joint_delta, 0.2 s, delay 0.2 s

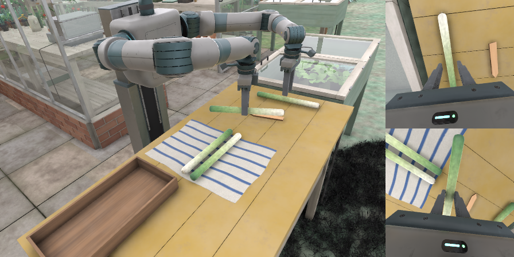R joints 100 13 -102 105 -83 78 66, 525 28 95, 0 0 -100, -41 91 0, 28. L joints 81 56 -82 107 -95 92 -125, 576 334 62, 0 0 -100, 7 -100 0, 48. Torso joints 636. Base. Camera 979 -769 636, -57 60 -56, 76 64 -9

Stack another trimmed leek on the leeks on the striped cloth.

R503593495556490505251497 B500500500
